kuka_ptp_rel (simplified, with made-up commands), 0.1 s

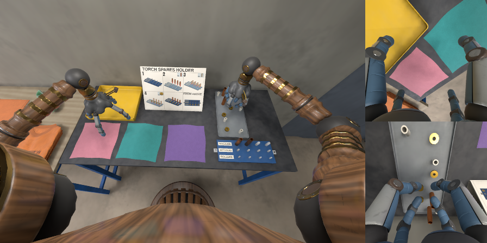R joints 54 64 -88 95 64 -94 -5, 691 -307 124, -1 0 -100, 71 71 -1, 39, tips 0 -30 179, 29 0 179, 0 30 179, -30 0 179. L joints 84 67 -95 119 67 -97 125, 528 442 168, 0 0 -100, 0 -100 0, 195, tips 0 110 179, 110 0 179, 0 -110 179, -110 0 179. Torso joints 469. Base. Camera 104 3 848, 51 2 -86, 3 -100 0

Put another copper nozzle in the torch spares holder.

R: PTP_REL {A1 -2.03, A2 0.30, A3 0.88, A4 -2.64, A5 0.17, A6 0.36, A7 -0.72}
